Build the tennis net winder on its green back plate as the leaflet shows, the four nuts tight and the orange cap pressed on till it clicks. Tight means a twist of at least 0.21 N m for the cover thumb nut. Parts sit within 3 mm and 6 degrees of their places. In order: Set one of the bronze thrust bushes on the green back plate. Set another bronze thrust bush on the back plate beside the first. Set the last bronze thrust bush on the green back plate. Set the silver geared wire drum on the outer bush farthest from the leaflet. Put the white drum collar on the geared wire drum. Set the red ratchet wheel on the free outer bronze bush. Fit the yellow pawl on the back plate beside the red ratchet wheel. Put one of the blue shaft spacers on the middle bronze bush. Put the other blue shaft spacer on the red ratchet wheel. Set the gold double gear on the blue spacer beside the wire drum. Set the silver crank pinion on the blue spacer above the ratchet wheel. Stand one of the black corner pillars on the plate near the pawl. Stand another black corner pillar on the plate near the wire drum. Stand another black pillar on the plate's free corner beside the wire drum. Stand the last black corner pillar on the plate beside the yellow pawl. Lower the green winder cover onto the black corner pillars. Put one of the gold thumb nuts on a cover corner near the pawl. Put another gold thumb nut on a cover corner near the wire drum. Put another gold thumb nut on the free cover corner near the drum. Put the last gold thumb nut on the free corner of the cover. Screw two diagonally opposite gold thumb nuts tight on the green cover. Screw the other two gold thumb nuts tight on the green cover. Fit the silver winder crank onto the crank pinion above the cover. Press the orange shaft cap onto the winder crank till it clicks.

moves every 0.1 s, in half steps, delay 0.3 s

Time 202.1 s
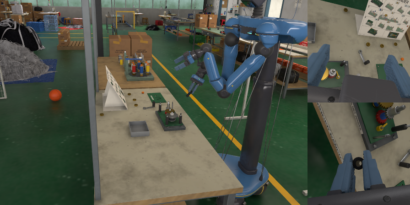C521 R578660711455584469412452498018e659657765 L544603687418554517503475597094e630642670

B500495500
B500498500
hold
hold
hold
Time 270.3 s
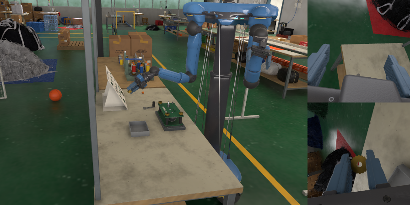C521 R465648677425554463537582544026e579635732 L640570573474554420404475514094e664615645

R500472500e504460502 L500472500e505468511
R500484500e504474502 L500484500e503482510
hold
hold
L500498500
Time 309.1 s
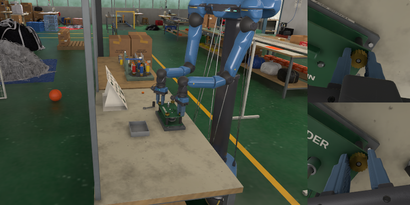C521 R522679697500600500416500554036e579622754 L556679650500600500549500413032e633619673

hold
R500500500500476500500 L500500500500476500500
R500500500500432500500 L500500500500432500500
R500500500500402500500 L502500499500402500500
R501498502500392500500 L502500499500392500500
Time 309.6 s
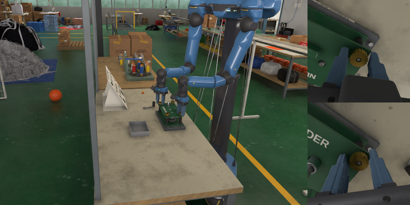C521 R522679697500600500414500552036e579622754 L556679651500600500551500414036e633619673

R501498502500392500500 L501500502500392500500
R500500500500392500500 L501500502500390500500
R500500500500390500500 L500498500500390500500
R500500500500392500500 L500498500500392500500
R500500500500392500500 L500500500500392500500
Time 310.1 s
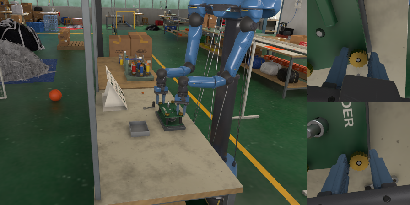C521 R522679698500600500408500461036e579622754 L556679651500600500600500491036e633619673

R500498500502392499500 L500500500500392500500
R500498500502392499500 L500500500500392500500
R502500499500392500500 L500498500500392500500
R500500500500392500500 L500500500500392500500
R500498500500392500500 L500500500500392500500
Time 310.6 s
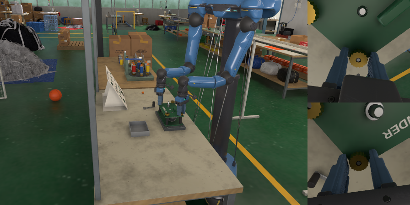C521 R522679697500600500487500401036e579622754 L556679650500600500558500582036e633619673

R500498500500392500500 L500498500500392500500
R501500502500392500500 L500498500500392500500
R501500502500390500500 L501500502500392500500
R500500500500392500500 L501500502500392500500
R500500500500392500500 L500500500500392500500
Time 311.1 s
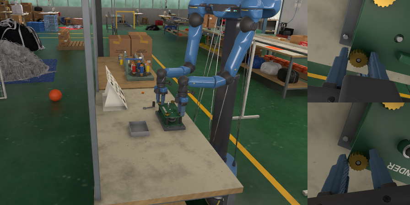C521 R522679697500600500579500439036e579622754 L556679650500600500459500591036e633619674

R500498500500392500500 L500498500500392500500
R500498500501392502500 L500498500500392500500
R500500500501392502500 L500500500500392500500
R500500500500392500500 L500500500500390500500
R500500500500390500500 L500500500500390500500
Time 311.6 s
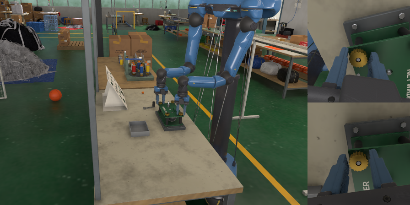C521 R522679698500600500593500538036e579622754 L556679651500600500401500510036e633619674

R500498500500390500500 L500500500500392500500
R502500499500392500500 L500498500500392500500
R500500500500392500500 L500498500500392500500
R501500502500392500500 L500500500498392501500
R500498500500416500500 L500500500498416501500
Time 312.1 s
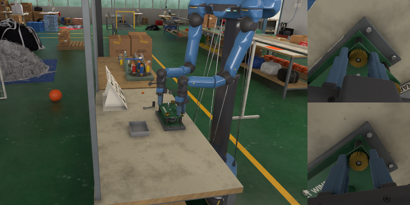C521 R522679697500600500513500599036e579622754 L556679651500600500441500419036e633619673

R500498500500462500500 L501500502500462500500
hold
R500500500500500500500
R500500500500500500464 L500498500500500500464
hold
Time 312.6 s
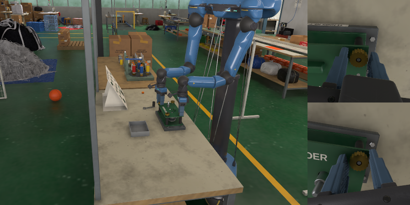C521 R522679697500600500447500585036e579622754 L556679651500600500507500400036e633619673

hold
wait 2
L500500500
hold
hold
R502500499500524500500 L500500500500524500500
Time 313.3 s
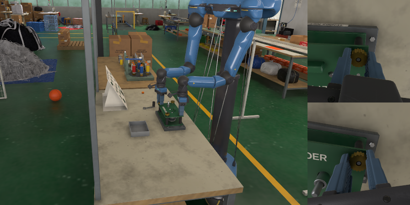C521 R522679697500600500447500585026e579622754 L556679651500600500507500400026e633619673

R502500499500568500500 L500500500500568500500
R502500499500600500500 L500500500500600500500
R502500499500608500500 L500500500500608500500
R502500499500608500500 L500500500500608500500
R502498499500610500500 L500500500500608500500
R502498499500610500500 L500500500502608499500
